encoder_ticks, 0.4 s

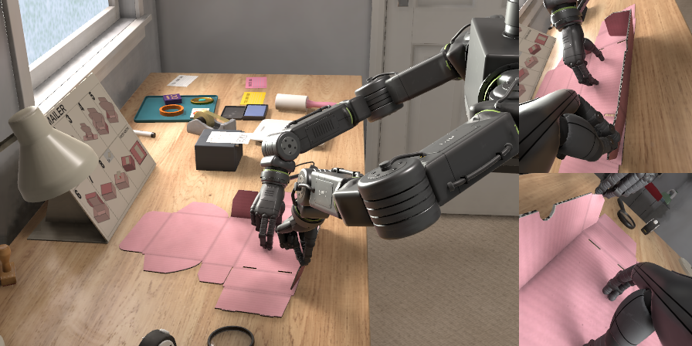R joints 52 26 -71 78 81 -52 -42, 513 -20 764, 1 1 -100, 17 99 1, 61, tips 10 -1 104, 17 75 105, 5 72 105, -8 34 54, -18 33 48. L joints 80 55 -108 118 61 -42 19, 424 150 821, -8 12 -99, -59 79 14, 0, tips 13 -35 104, 20 -39 104, 5 -35 105, -9 -35 49, -18 -34 45. Torso joints 702. Base. Camera 287 1381 1590, 16 -89 -43, -99 -17 -2
2634,2343,1235,2932,2970,1457,1571,61,10,-1,104,17,75,105,5,72,105,-8,34,54,-18,33,48,2958,2678,815,3390,2747,1565,2266,0,13,-35,104,20,-39,104,5,-35,105,-9,-35,49,-18,-34,45,702,0,0,2048

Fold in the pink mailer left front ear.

2632,2334,1227,2918,2967,1452,1567,57,12,6,104,20,76,106,6,75,105,-8,34,52,-18,34,47,3004,2561,786,3303,2962,1600,1960,0,13,-41,102,19,-38,104,5,-38,104,-8,-35,52,-18,-33,47,700,0,0,2047
